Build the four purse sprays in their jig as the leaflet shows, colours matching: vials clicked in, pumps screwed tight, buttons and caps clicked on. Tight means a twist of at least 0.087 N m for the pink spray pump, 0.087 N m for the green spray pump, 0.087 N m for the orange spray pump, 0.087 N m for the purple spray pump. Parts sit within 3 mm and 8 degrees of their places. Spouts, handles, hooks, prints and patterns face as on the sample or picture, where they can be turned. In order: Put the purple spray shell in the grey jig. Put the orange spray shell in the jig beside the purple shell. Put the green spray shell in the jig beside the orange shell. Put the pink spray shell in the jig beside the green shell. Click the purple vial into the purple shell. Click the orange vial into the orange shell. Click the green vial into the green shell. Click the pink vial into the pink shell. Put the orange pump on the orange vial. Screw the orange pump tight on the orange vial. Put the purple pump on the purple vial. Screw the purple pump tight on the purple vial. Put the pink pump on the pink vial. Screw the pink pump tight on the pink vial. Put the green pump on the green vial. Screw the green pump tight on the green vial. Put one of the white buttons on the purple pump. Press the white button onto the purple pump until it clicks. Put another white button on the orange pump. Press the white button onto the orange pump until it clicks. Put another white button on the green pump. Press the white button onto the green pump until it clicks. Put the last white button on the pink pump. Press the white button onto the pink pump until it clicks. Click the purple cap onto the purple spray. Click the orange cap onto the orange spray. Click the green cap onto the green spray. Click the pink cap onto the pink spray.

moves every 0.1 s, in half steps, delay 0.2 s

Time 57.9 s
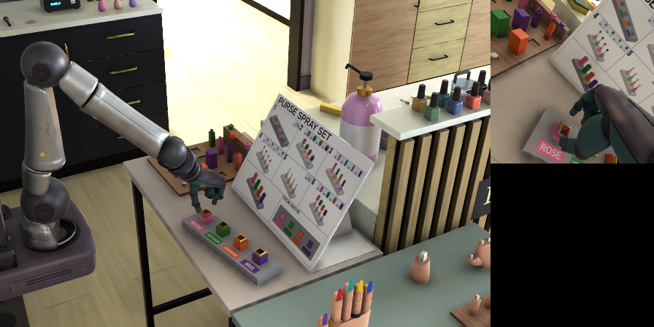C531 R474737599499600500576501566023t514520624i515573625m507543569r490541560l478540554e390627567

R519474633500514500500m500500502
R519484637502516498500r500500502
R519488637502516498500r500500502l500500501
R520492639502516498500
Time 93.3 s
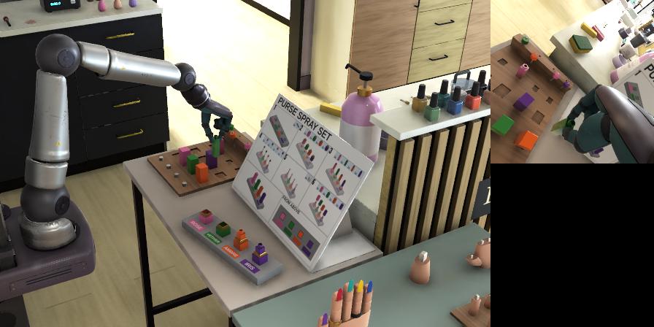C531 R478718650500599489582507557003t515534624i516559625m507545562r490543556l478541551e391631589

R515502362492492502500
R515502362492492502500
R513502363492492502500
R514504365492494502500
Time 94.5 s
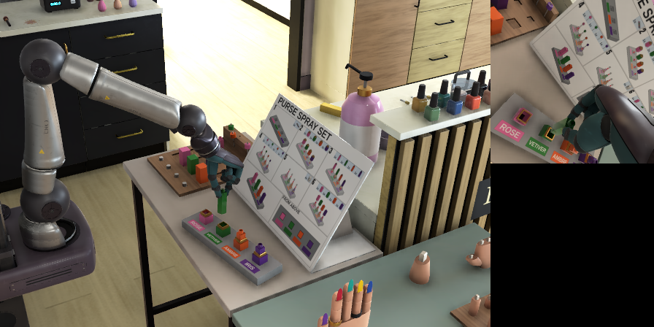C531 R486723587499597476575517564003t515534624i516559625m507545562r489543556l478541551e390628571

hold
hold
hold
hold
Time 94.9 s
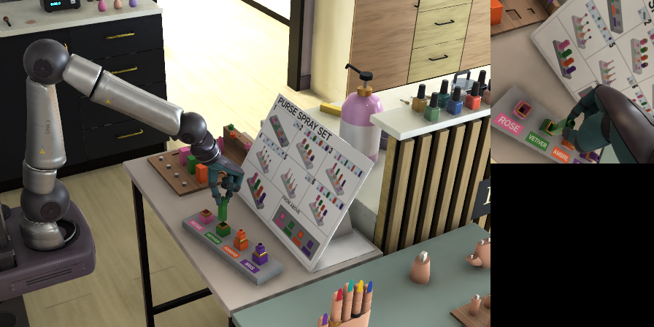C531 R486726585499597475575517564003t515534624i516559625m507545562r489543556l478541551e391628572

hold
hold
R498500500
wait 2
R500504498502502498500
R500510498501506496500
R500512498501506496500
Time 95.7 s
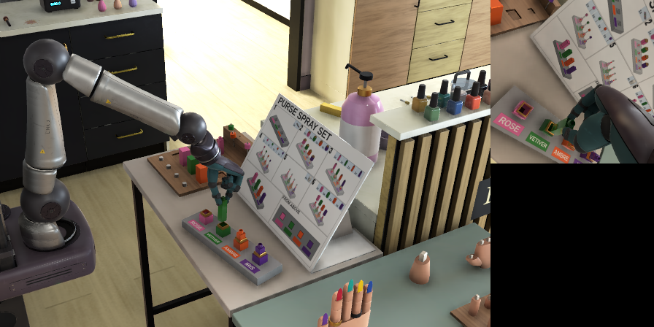C531 R486726585499597475575517564003t515534624i516559625m507545562r489543556l478541551e391628572

R500512498501504496500
R498508498
R498506498
R498502502
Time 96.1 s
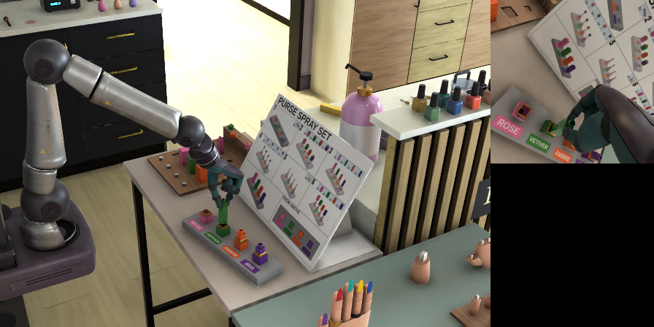C531 R486728585500597476577515562003t515534624i516559625m507545562r489543556l478541551e391628572

R499502504
hold
R500500500504500499500
R498502492514500499500
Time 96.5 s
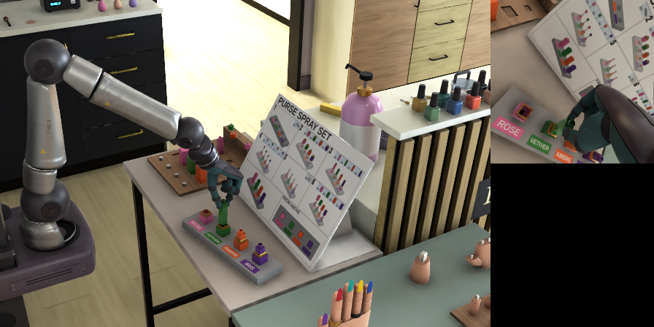C531 R486729586501597476577515562003t515534624i516559625m507545562r489543556l478541551e391628572

R496502482524500499500
R497506474535500499500
R498510472538500498500
R500516478532500496500e524504495
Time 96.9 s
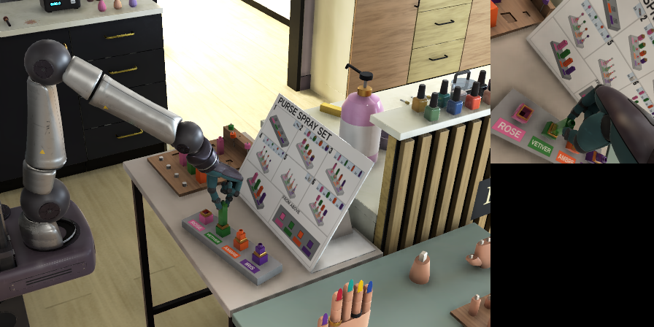C531 R486729585501599484577509563003t515534623i516559625m507545562r489543556l478541551e392628571

R501522484520500496500
R498530492
R499538496
R500538498
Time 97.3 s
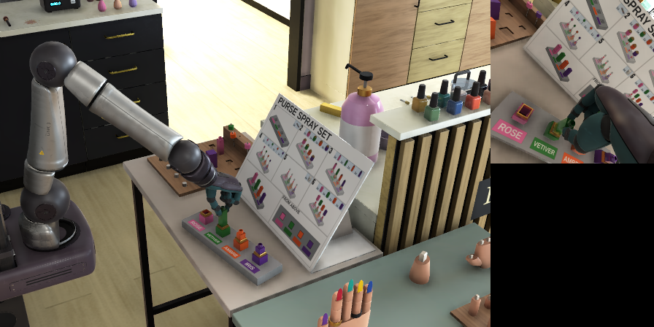C531 R486732582502600500577498564003t515534624i516559625m507545562r489543556l478541551e395628570

R498534498
R498528498
R497524496
R497524496
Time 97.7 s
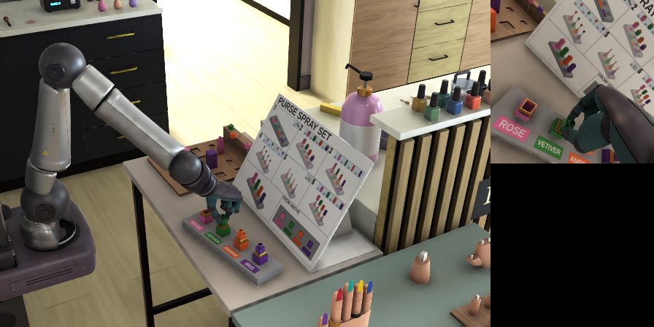C531 R486739582502600501577498564003t515534624i516559625m507545562r489543556l478541551e400629570

R495526495
R495528495
R495530495
hold
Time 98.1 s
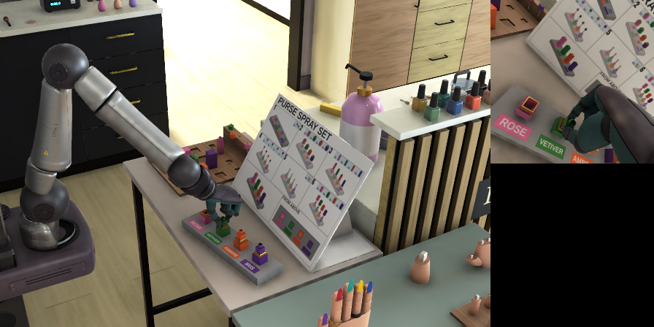C531 R486740582503600501577497564003t515535623i516559625m507545562r489543556l478541551e402630570

hold
R497520496
R498510498
R500498500
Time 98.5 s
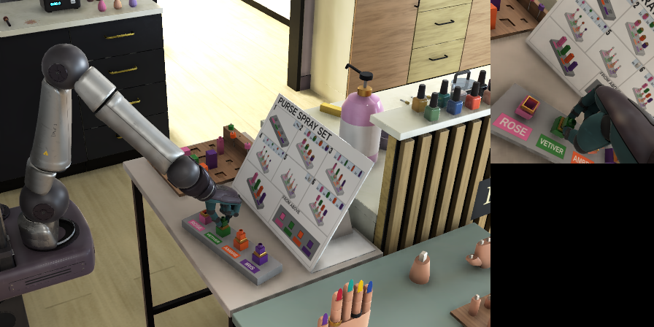C531 R486740582504600502577496564002t515535623i516560625m507545562r489543556l478541551e402630570

R500488502
R500486500
R500488500
hold
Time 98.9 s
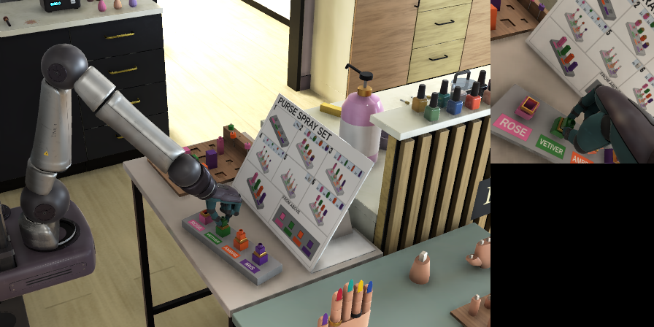C531 R486740582503600501577497564003t515535623i516559625m507545562r489543556l478541551e401630570

hold
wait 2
R498504498
R498508498
R498510498
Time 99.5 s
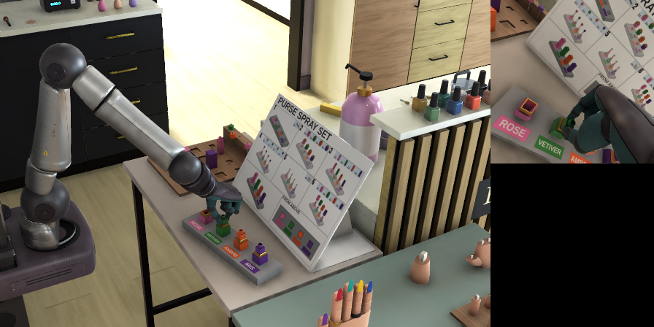C531 R486739582502600501577498564003t515535623i516559625m507545562r489543556l478541551e400629570

hold
hold
hold
R500498500t503526489i505473487
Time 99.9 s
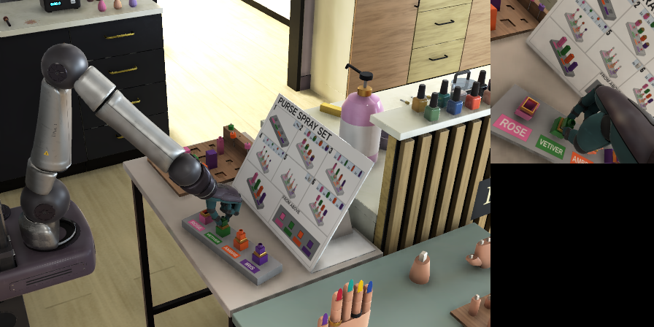C531 R486740582503600501577498564003t515535623i516559625m507545562r489543556l478541551e401630570

Rt501509497i501490497
R500496500t500499500i500501500
R500490498t500497500i500503500
R498476498t500496500i500505500
R498460502t501492500i500508500m500499505r500500503l500499504
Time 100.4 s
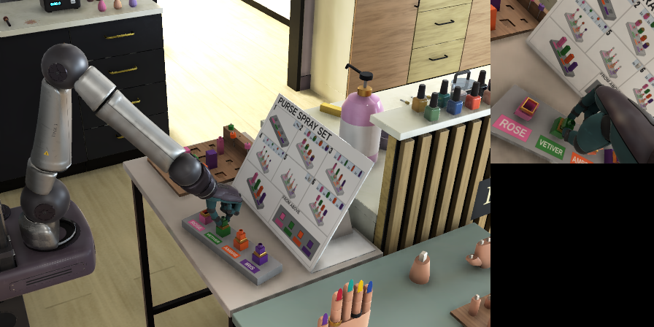C531 R486740582502600501577498564006t515533624i516561625m507545562r489543556l478541551e401630570

R496446529i499506500m500499504r500499504l500499503
R494442560t500496501m500499508r500498507l501498506
R492450593500502502500m500499507r500499504l501500503
R493464618500504502500r500501503l500500503
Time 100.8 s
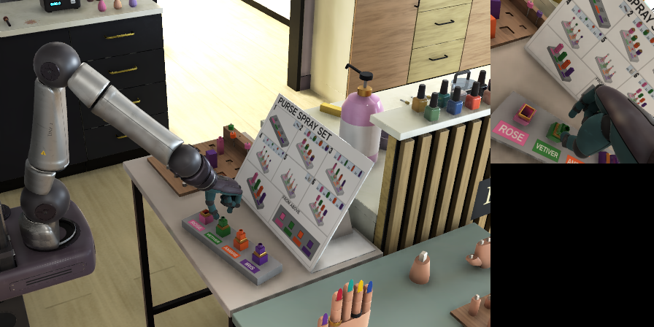C531 R486733584502600501577498564016t515525624i515569625m507544566r490542559l478540554e397629570

R491478630500506500500m500500503r500500502l500500502
R491488637500506500500m500500502r500500502
R489492639500506500500
R489496639500506500500r500500501l501500501
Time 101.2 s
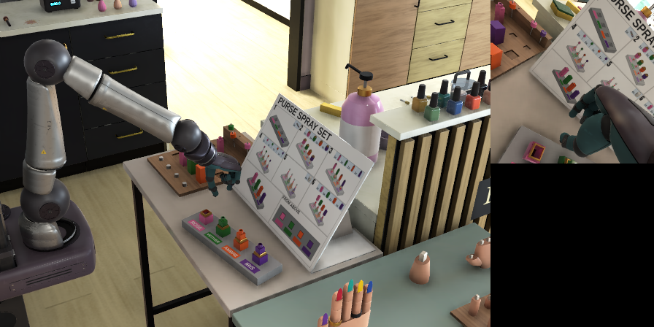C531 R484728603502600500578498562017t515525625i515569625m507543573r490541564l478540558e392628571

R489496639502506500500r500499501
R491496638502506500500l501500501
R491496638502506502500r500499501e505518576
R489498639500508502500e501522587
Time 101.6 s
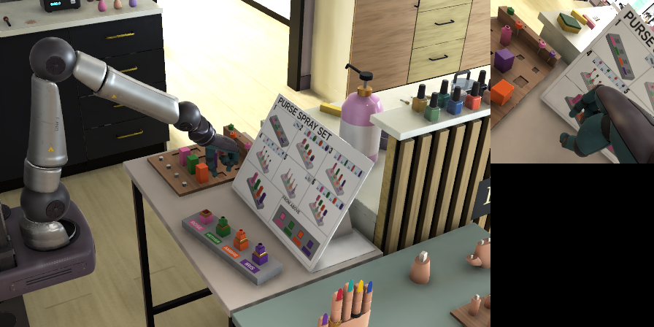C531 R483727626501600500580499560016t515525625i515569625m507543574r490541565l479539559e393629577

R489498639500508500500e496526593
R489498639e494530593
R489498637502506500500
R491498637502506500500
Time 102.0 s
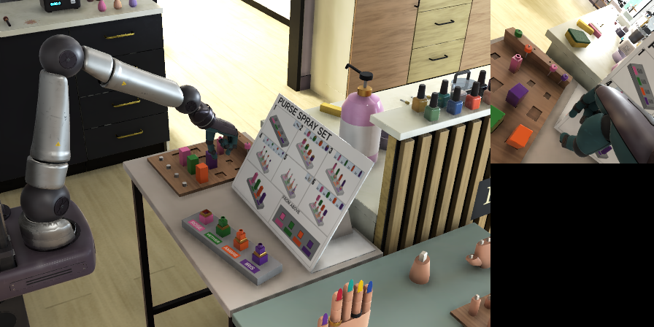C531 R482727649500600500583500556016t515525625i515569625m507543574r490540566l479539559e393632590

R491502637500506500500
R491504637500506500500
R489512631
R489518620
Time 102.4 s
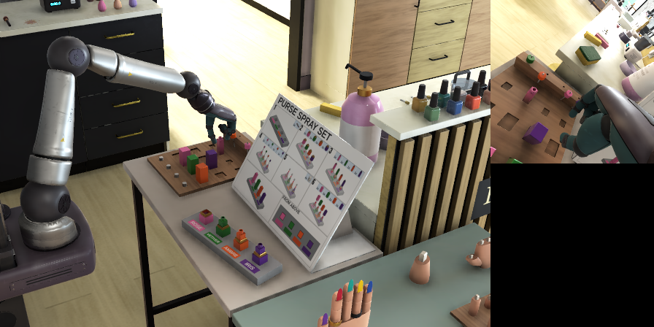C531 R480727673500600500584500554016t515525625i515569625m507543574r490540566l479539559e393638606

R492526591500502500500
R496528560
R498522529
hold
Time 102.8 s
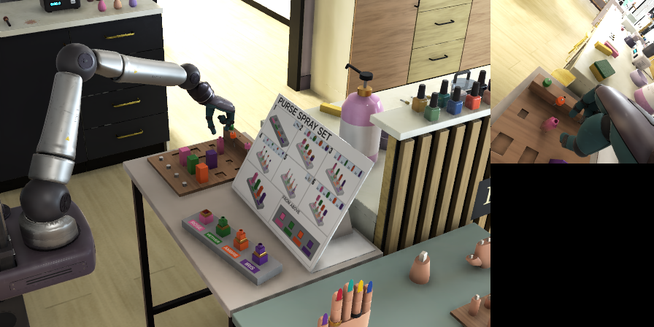C531 R479730691500600499585500552016t515525625i515569625m507543574r490540566l479539559e393648620

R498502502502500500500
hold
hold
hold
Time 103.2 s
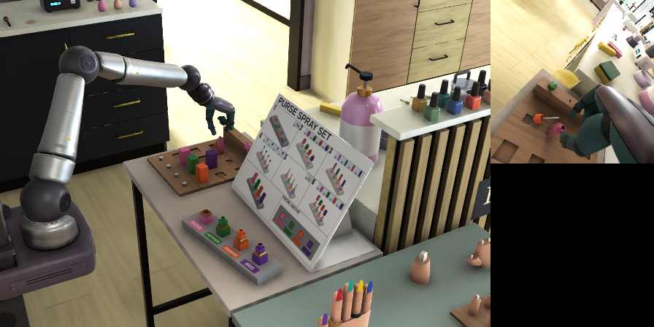C531 R479733694500600500585500552016t515525625i515569625m507543574r490540566l479539559e393651623

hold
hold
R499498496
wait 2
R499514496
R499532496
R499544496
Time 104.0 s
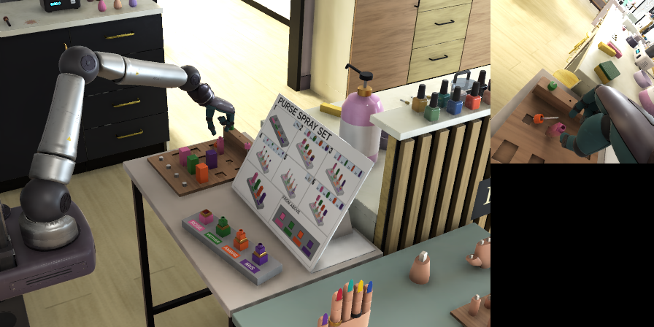C531 R479733694500600500585500552016t515525625i515569625m507543574r490540566l479539559e393651623

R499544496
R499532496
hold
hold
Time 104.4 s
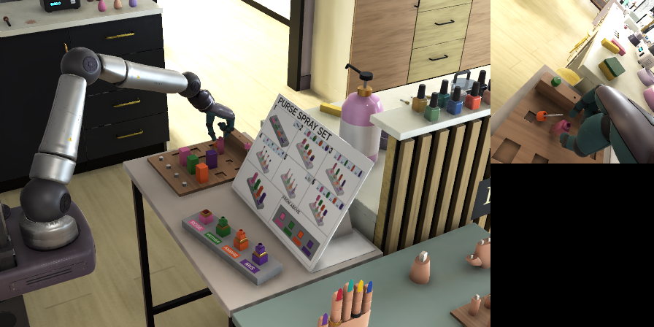C531 R479739694500600500585500552016t515525625i515569625m507543574r490540566l479539559e394652624

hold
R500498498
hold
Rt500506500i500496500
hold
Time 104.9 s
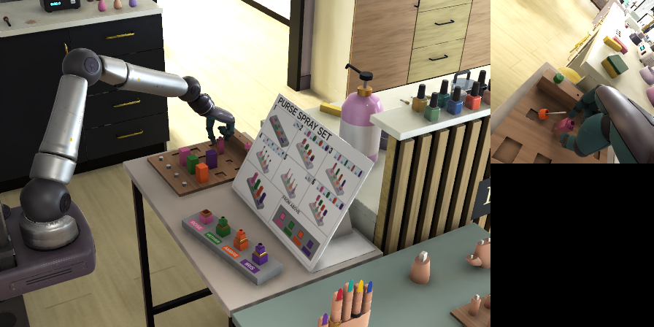C531 R479741694500600500585500552016t515525625i515569625m507543574r490540566l479539559e394653625

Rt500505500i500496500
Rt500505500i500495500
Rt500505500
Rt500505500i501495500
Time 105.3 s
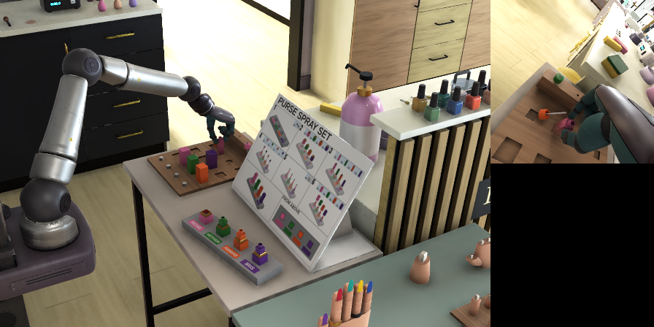C531 R479741694500600500585500552009t515531625i515565625m507543574r490540566l479539559e394653625

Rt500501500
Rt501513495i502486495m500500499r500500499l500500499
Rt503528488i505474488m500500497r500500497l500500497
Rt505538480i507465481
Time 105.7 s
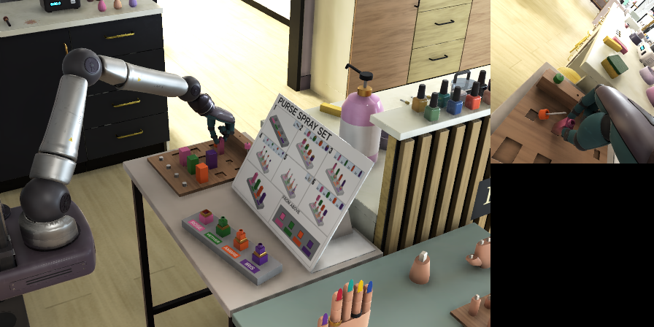C531 R479741694500600500585500552005t515533625i516562626m507543574r490540566l479539559e394653625

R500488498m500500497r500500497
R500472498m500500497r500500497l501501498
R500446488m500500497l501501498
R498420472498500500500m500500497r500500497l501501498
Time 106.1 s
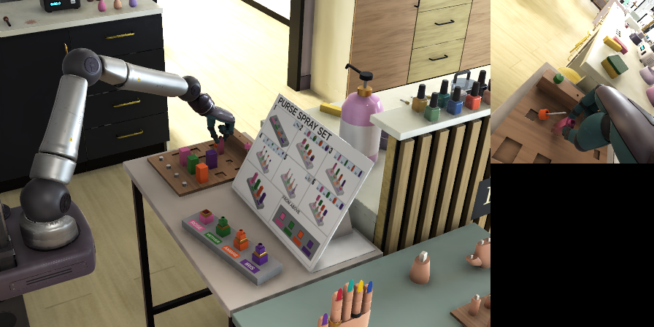C531 R479740694500600500585500552001t515536624i516560625m507543571r490540562l479540556e394653625

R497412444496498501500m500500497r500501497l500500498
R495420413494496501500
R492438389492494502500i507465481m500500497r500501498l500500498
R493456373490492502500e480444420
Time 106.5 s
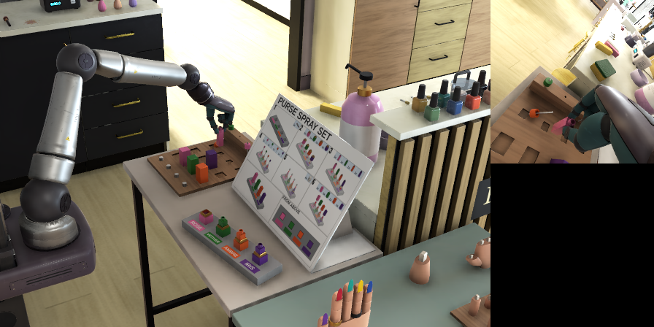C531 R479729689500600499585501552001t515536624i516560625m507544567r490540559l479541553e393648620

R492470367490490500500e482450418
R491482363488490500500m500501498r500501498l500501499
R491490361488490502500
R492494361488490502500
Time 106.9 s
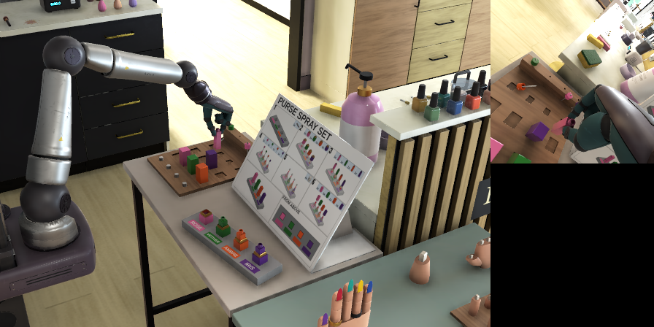C531 R477721668500600494583503556001t515536624i516560625m507544564r490541557l478541552e390638607

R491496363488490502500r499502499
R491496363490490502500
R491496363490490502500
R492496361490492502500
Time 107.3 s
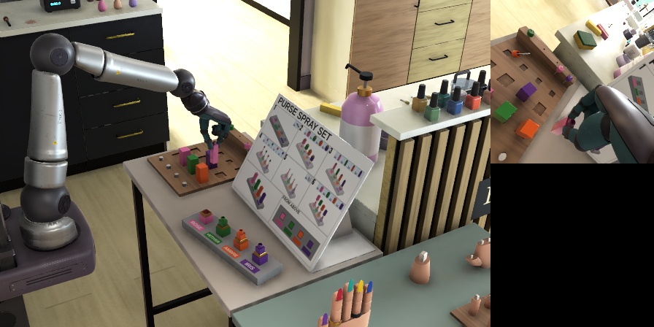C531 R476721646500599487579508560002t515536624i516560625m507545563r490543556l478542551e388632592

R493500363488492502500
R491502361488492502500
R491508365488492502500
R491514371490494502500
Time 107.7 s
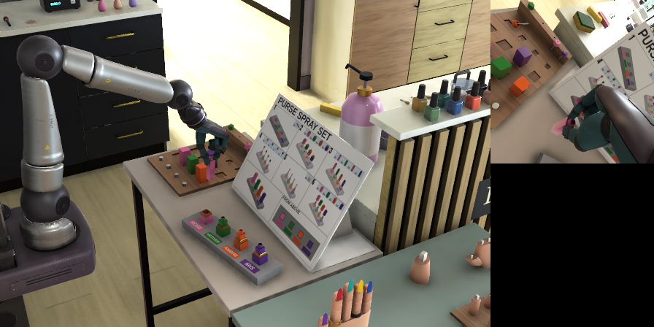C531 R475720623499598482576512564002t515536624i516560625m507545563r489543556l478542551e385628579

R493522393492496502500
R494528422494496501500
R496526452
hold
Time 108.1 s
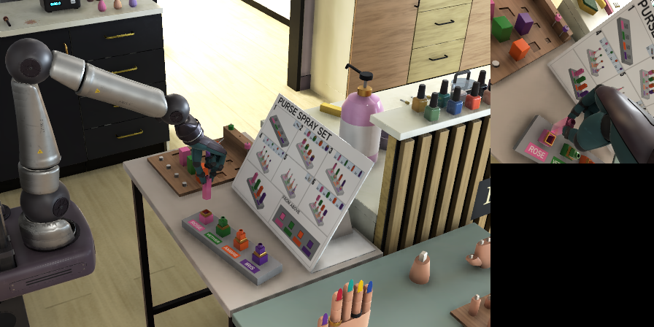C531 R474723603499597477574516565002t515536624i516560625m507545563r489543556l478542551e382627570

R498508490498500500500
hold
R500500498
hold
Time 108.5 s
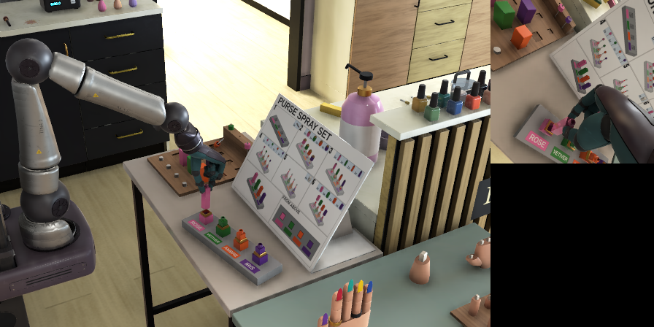C531 R474726599499597475573518566002t515536624i516560625m507545563r489543556l478542551e382627570

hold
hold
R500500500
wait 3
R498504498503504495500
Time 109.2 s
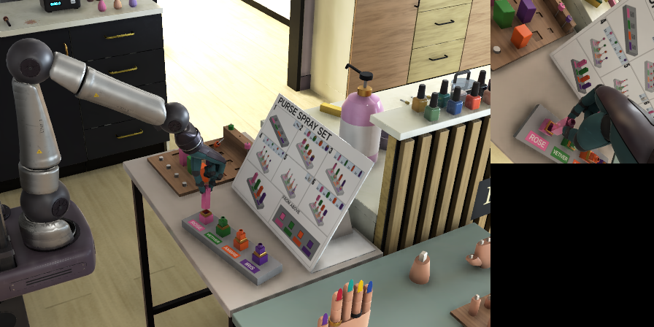C531 R474726599499597475573518566002t515536624i516560625m507545563r489543556l478542551e383627570

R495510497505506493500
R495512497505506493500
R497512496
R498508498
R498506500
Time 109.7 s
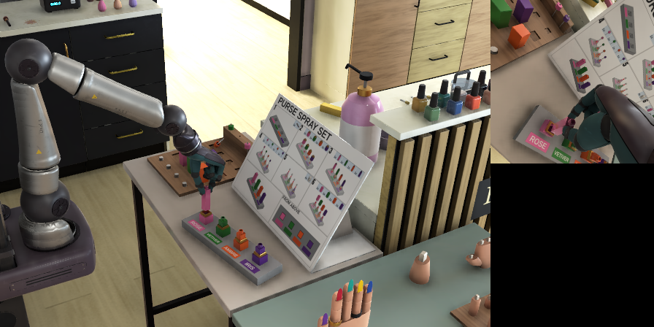C531 R474727599501597477575515564002t515536624i516560625m507545563r489543556l478542551e382627570

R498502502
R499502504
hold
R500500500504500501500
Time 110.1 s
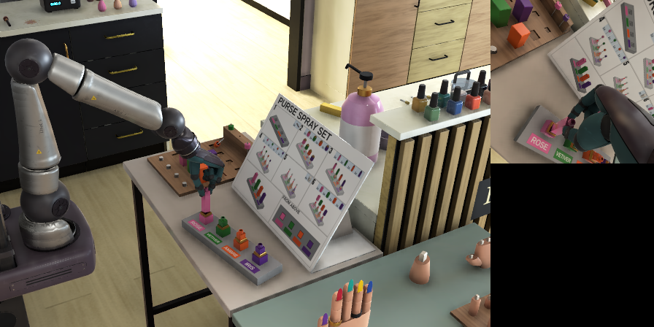C531 R473729599502597477576514564002t515536624i516560625m507545563r489543556l478542551e382627570

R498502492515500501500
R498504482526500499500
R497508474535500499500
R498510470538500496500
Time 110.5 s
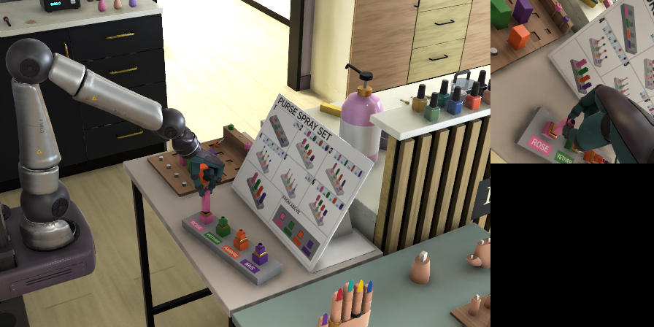C531 R473729599501598479576512564002t515536624i516560625m507545563r489543556l478542551e382627570

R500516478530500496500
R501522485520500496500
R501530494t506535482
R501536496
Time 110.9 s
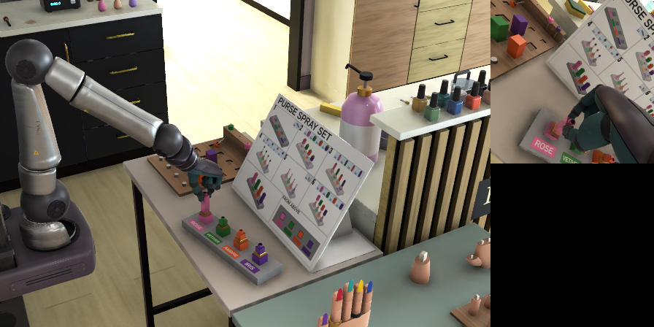C531 R473731596502600498576500565002t515536624i516560625m507545563r489543556l478542551e383627569

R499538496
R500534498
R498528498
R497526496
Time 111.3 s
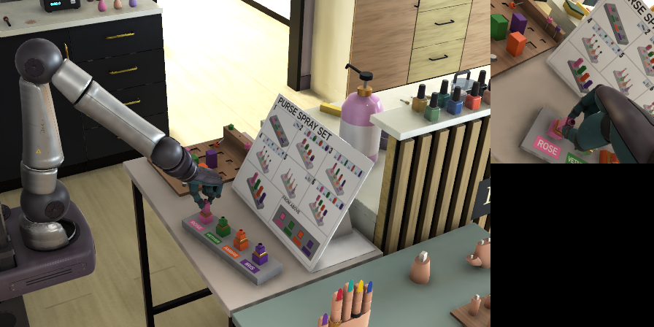C531 R473736595503600502576496565002t516536624i516560625m507545563r489543556l478542551e388627572

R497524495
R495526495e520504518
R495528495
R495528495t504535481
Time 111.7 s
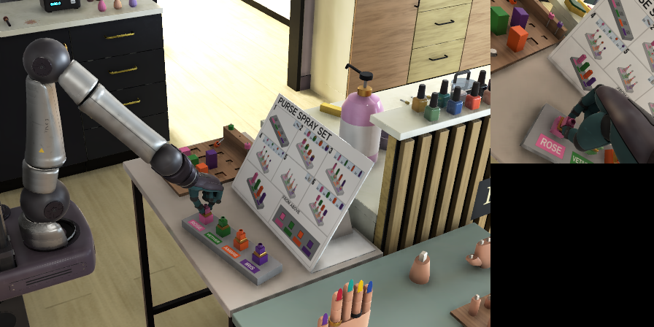C531 R473740595503600503576496565002t516536624i516560625m507545563r489543556l478542551e391628574

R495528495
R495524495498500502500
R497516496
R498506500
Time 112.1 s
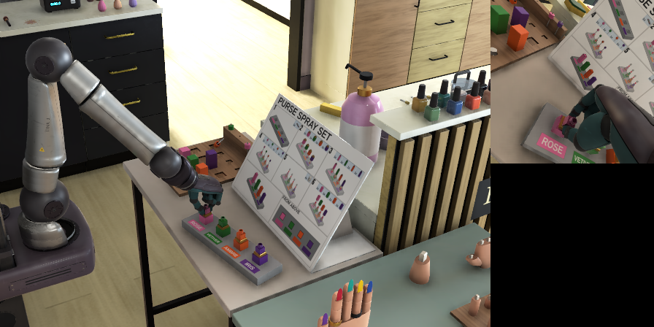C531 R473741595504600503576495565001t516537623i516561625m507545563r489543556l478542551e392628575

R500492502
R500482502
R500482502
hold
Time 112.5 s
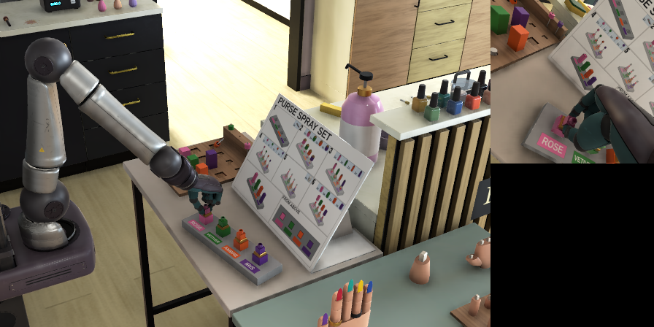C531 R473741595503600503576495565001t516537623i516562625m507545563r489543556l478542551e391628575

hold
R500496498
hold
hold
